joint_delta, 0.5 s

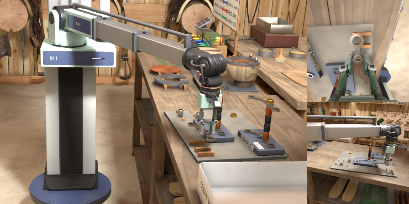R joints -29 90 272 272 0 -90 25, 931 483 85, 0 0 -100, 7 -100 0, 25. Torso joints 663. Camera 2501 75 713, -94 13 -32, 13 99 4

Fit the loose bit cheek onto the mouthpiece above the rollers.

R445572471471500428550475
